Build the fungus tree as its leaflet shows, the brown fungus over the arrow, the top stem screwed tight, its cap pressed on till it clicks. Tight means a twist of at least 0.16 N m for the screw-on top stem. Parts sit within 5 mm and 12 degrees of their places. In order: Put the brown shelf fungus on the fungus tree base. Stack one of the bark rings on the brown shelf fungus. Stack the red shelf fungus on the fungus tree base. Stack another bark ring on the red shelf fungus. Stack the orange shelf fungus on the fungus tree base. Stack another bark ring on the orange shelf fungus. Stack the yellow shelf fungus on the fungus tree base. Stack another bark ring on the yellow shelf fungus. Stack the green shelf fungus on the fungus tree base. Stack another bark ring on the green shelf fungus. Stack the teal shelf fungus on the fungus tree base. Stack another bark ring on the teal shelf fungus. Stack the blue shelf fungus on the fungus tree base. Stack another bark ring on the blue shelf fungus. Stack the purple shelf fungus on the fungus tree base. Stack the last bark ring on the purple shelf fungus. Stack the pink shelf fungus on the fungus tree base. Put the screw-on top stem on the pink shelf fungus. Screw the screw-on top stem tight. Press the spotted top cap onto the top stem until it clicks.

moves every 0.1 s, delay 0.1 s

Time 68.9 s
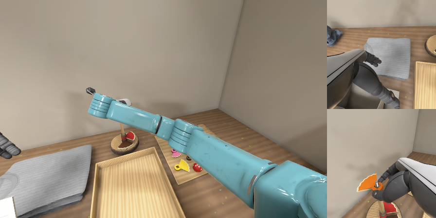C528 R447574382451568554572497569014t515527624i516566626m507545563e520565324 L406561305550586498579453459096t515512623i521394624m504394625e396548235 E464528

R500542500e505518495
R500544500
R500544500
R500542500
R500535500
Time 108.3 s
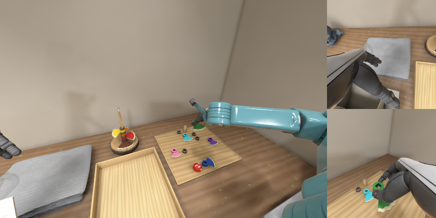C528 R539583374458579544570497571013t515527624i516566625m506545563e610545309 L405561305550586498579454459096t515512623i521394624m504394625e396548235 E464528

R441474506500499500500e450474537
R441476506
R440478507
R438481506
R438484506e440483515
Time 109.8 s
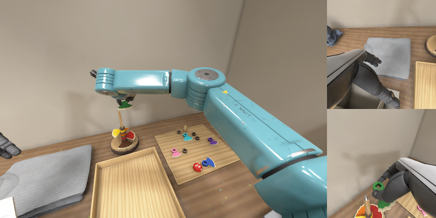C528 R456561382457579544569497572013t515527624i516566625m506545563e530527328 L406561305550586498579453459096t515512623i521394624m504394625e396548235 E464528

hold
R491501501500499500500
R482502502500498500500
R478505501500497500500
R481508501500497500500
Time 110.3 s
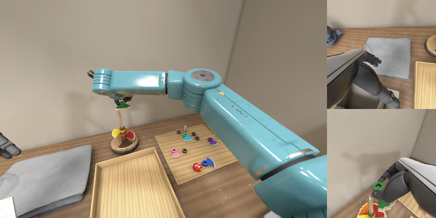C528 R452562383457579543568498573013t515527624i516566625m506545563e526528327 L406561305550586498579453459096t515512623i521394624m504394625e396548235 E464528

R489511501
R496514501
R500514500
R501513500
R501513500t503521494
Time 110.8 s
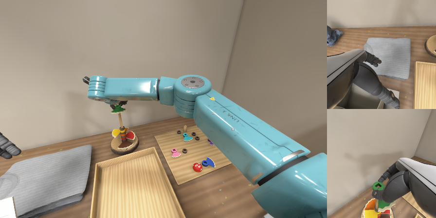C528 R447568383456579542566498575013t515527624i516566625m506545563e521531326 L406561305550586498579453459096t515512623i521394624m504394625e396548235 E464528

R500514500
R500519500
R500526500e500510501
R499535501e499513500
R499542500
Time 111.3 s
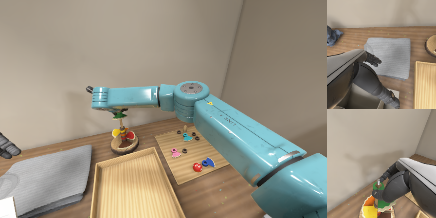C528 R447577383456579542566497575013t515527624i516566625m506545563e522536327 L406561305550586498579453459096t515512623i521394624m504394625e396548235 E464528

R500541500
R500534501t502516496i502485496
R500523501t501505499i501495499
R500515500t500499500i500501500
Rt500499500i500501500
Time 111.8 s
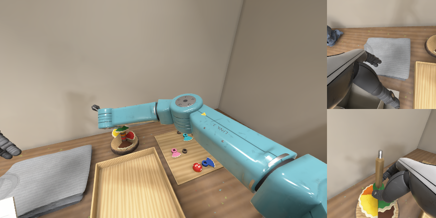C528 R447595383455579542566497575014t515527624i516566625m506545563e520545327 L405561305550586498579453459096t515512623i521394624m504394625e396548235 E464528

Rt500499500i500502500
R500500500t500498500i500502500
Rt500494500i500505500m500499502
Rm500499506
Rm500498507
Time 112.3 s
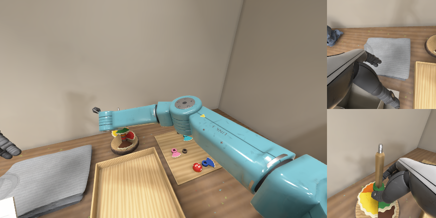C528 R447597383456579542566498575019t515523624i516570625m506545563e520547327 L405561305550586498579453459096t515512623i521394624m504394625e396548235 E464528

R501499500t500501500i499500500m500499507
R506494496t500501500m500500506
R512489492i500499500
R524486490e528485511
R536487490e537484513
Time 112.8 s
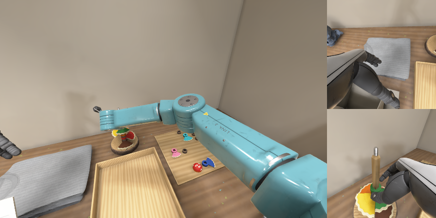C528 R449595381455579542566497575022t515521624i515573625m506543573e523545328 L405561305550586498579453459096t515512623i521394624m504394625e396548235 E464528

R549493495498504498500e542489512
R558501501497509497500e541494509
R560507508495513496500e536498506
R560510514494516495500m500500501e530502504
R559513518493517495500e527503502
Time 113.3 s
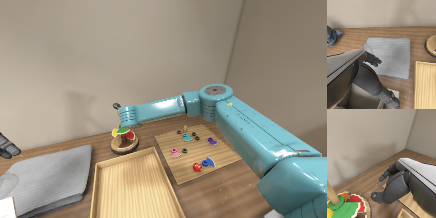C528 R475592380462582544574498567022t515521624i515572625m506543574e544540334 L406561305550586498578453459096t515512623i521394624m504394625e396548235 E464528

R558514521494517495500e525503501
R557515522494517495500
R557516521493517496500
R557517520493517497500
R556520519493516497500e516507499
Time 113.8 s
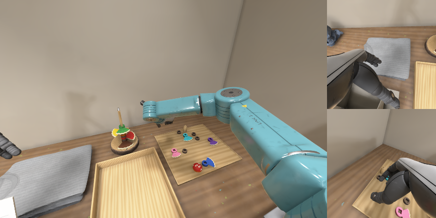C528 R506600391483589542591498542022t515521624i515572625m506543574e557542334 L406561305550586498579453459096t515512623i521394624m504394625e396548235 E464528

R550525519495512498500e513508499
R541527519497508499500
R525525515498504499500
R510519511
R501511505
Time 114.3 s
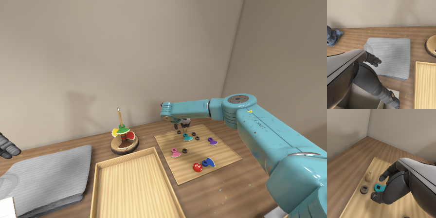C528 R530613400493593536597498524022t515521624i515572625m506543574e562548334 L405561305550586498579453459096t515512623i521394624m504394625e396548235 E464528

R500504501501500500500
hold
hold
R498508507
R496517513
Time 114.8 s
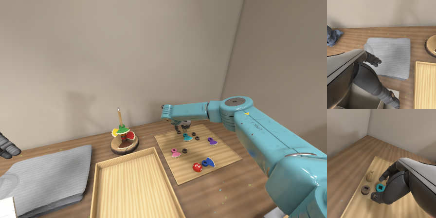C528 R530616401493593537597497524022t515521624i515572625m506543574e562549334 L406561305550586498579453459096t515512623i521394624m504394625e396548235 E464528

R495522514
R496521513t500503500i500498500
R498516510t500508500i500493500
R499512506t500502500i500497500
R499506503t500505499i500496499m500500499
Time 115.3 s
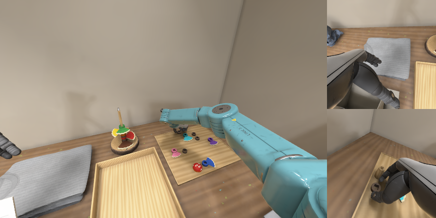C528 R528625408493593537597497524018t515524624i515570625m506543574e552556334 L406561305550586498579453459096t515512623i521394624m504394625e396548235 E464528

R499502501t500501500i500499500m500501500
Rt500503500i500497500
hold
Rt500501500i500501500
Rt500503499i500498499m500500499
Rt501507498i501494498m500500497
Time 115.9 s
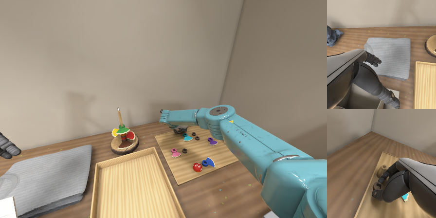C528 R528626409493593537597498524013t515527624i515567625m507544574e551557334 L406561305550586498579453459096t515512623i521394624m504394625e396548235 E464528

Rt501510498i501490498
R501500500t501507499i501493499m500500497
R500493500t501508498i501493498m500500497
R497485499t500507498i500494498m500500497
R487475497500499500500t500504499i500497499m500500497e499484502
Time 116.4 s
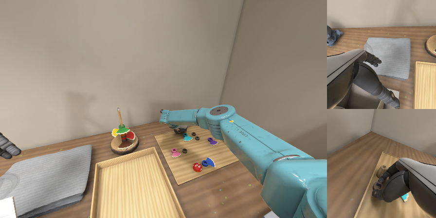C528 R528626408493593537597498524011t516528624i516565625m507544570e552557333 L406561305550586498579453459096t515512623i521394624m504394625e396548235 E464528

R477471493500496500500t500502500i500498500m500500497e496481502
R463471489500487500500
R452475486500478500500t500503500i500497500
R447475485500470500500t500504499i500496499
R447471486500466500500
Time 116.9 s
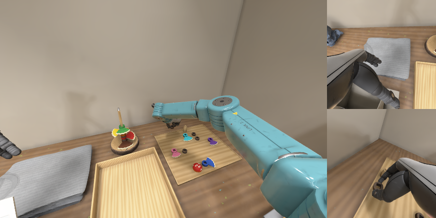C528 R513612404487593536591497541012t515528624i515566625m507544566e551549334 L405561305550586498579453459096t515512623i521394624m504394625e396548235 E464528

R453464487499464500500t500505499i501495499e510478500
R460456489499464500500t500506499i501495499e513475499
R466449491500464500500t500507499i501494499m500500499e516477498
R470445493500464501500t501508498i501493498m500500498e517480497
R471445493499464501500t501508498i501491498m500501497e512479496
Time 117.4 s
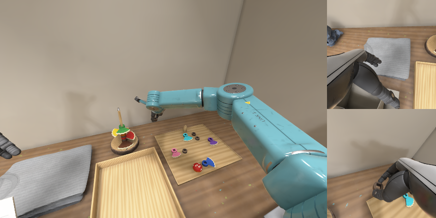C528 R489592397469593521549497587011t515529624i515566625m507544566e557538334 L406561305550586498578453459096t515512623i521394624m504394625e396548235 E464528

R468447493500464500500t501509498i501490498
R461453491500464500500
R455461489500466500500
R452473488500473501500t501508498i501493498
R453483488500481501500t501507498i501494498
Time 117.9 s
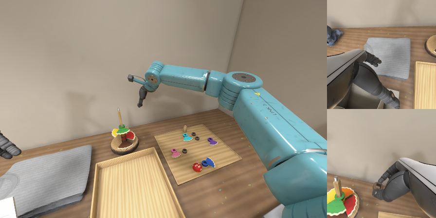C528 R469566392463593497486498599012t515529624i515565625m507545563e555530333 L405561305550586498579453459096t515512623i521394624m504394625e396548235 E464528

R463492490500490500500t501506499i501495499
R475497493t500503499i500497499m500499501
R488500496m500499502
Rm500499503
hold
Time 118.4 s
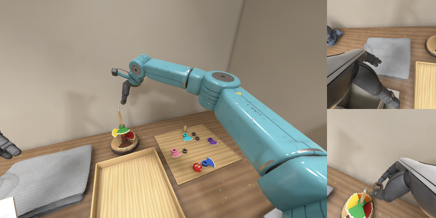C528 R453561387464593490469498595012t515528624i515566625m507544564e541529332 L405561305550586498579453459096t515512623i521394624m504394625e396548235 E464528

hold
R492501496
R485503492500501500500e490497497
R484506491500502500500e489496497
R488509494
